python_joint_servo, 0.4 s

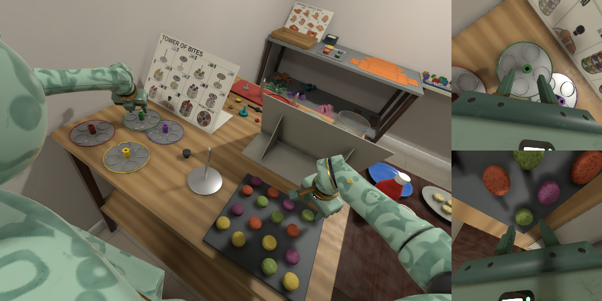R joints 115 62 -120 97 -124 83 -121, 538 -417 60, 18 -18 -97, 72 70 0, 49. L joints 92 42 -87 79 84 -83 -89, 674 310 72, 46 14 -88, 40 -91 7, 46. Torso joints 275. Base. Camera 98 -188 605, 70 13 -70, 34 -93 16
right.servo_j([2.006, 1.074, -2.086, 1.692, -2.170, 1.456, -2.106])
right.gripper.move(0.049)
left.servo_j([1.602, 0.737, -1.525, 1.380, 1.467, -1.445, -1.557])
left.gripper.move(0.046)
torso.move(0.275)
base.move(0.000, 0.000, 0.000)

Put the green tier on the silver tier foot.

right.servo_j([2.005, 1.073, -2.086, 1.690, -2.169, 1.456, -2.106])
left.servo_j([1.587, 0.721, -1.526, 1.347, 1.445, -1.420, -1.571])
